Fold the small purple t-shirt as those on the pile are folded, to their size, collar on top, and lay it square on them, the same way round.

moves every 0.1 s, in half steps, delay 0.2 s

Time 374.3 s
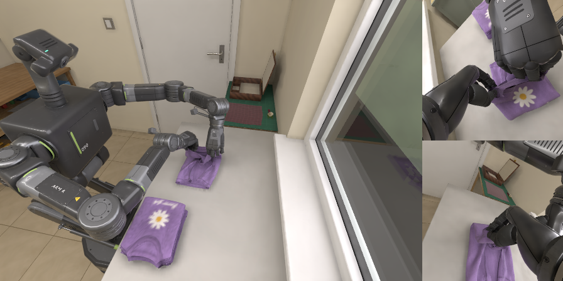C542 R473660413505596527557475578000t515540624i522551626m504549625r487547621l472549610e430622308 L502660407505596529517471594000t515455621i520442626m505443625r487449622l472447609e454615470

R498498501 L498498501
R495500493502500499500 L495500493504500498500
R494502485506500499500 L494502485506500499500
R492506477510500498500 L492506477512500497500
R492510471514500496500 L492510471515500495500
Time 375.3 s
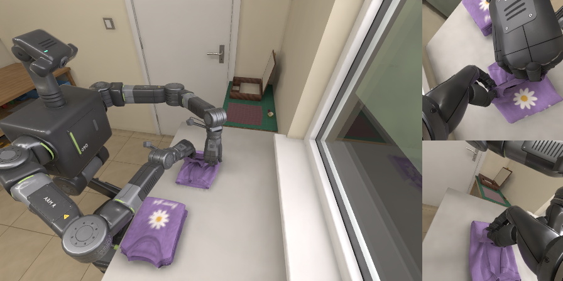C542 R470664404508590542556461573000t515540624i522551626m504549625r487547621l472549610e421631295 L500664398508589546515454587000t515455621i520442626m505443625r487449622l472447609e456614458

R489526470514500498500e471506469 L488524468518500496500m500512494
R490524476512500497500e482486475 L488524473516500497500
R491520480510500498500e491478480 L490522478514500496500
R491516484506500499500e496480486 L494518485510500498500
R495510489504500500500e499482492 L495510489505500498500r500501500
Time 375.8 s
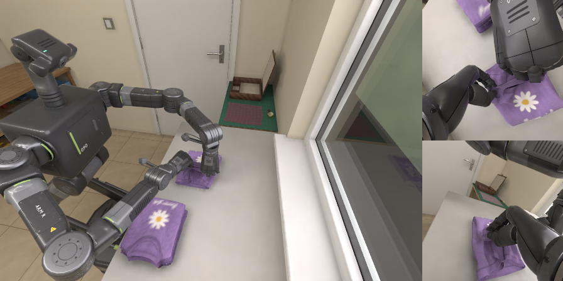C542 R468671397510584553555451568000t515540624i522551626m504549625r487547621l472549610e414631287 L497671391510580559514440579000t515455621i520442626m505443625r487449622l472447609e456615444

R497504497e501488497 L496504495504500498500
Re503494501
hold
hold
hold
hold
